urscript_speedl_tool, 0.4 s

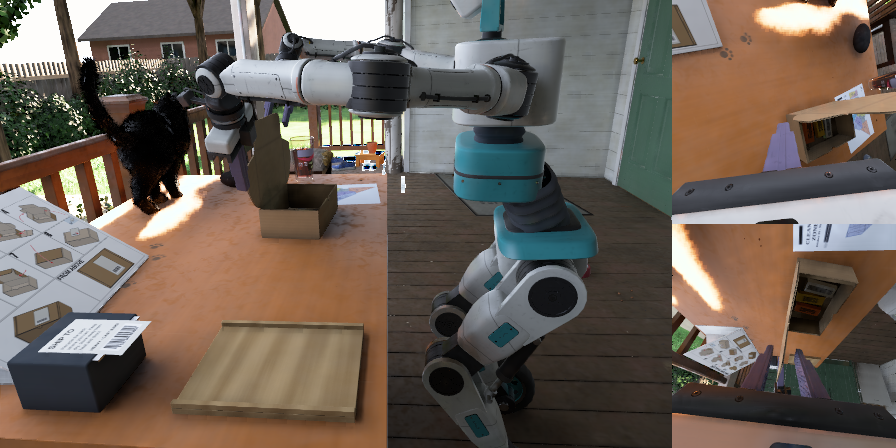R -165 156 1219, -14 71 -69, 98 1 -19, 40. L -212 251 947, -4 87 48, 24 -46 85, 0. Base. Camera 413, -2 35 94, 100 5 0

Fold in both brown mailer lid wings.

speedl(in_tool([-0.001, 0.000, -0.001, -0.01, 0.00, 0.00]), a=5) # right
rq_move(246) # right
speedl(in_tool([0.000, 0.000, 0.000, 0.00, 0.00, 0.00]), a=5) # left
rq_move(255) # left
set_base([0.000, 0.000, 0.000])
